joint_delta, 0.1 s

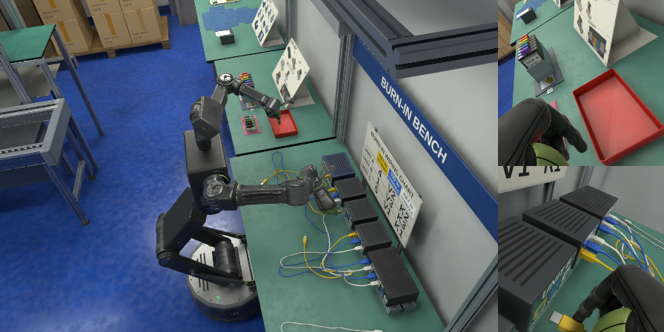R joints 102 22 -125 94 -115 92 -15, 550 -209 78, 35 -6 -94, 11 -99 10, 2, tips 17 34 125, 16 58 126, 7 45 63, -10 43 56, -22 42 51. L joints 113 66 -115 118 -115 106 -40, 430 402 171, 17 1 -99, 0 -100 -1, 11, tips 15 -28 125, 15 -66 125, 6 -43 74, -10 -40 66, -21 -39 60. Torso joints 387. Base. Camera 85 -1245 1498, 7 71 -70, 98 -17 -8

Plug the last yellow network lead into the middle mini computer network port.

R498505507494502493509498t501511497i502488496m500500500r500500500l501499500 L500500500500500500500499t500500500i500500500m500500500r500500499l500500500 B500500500
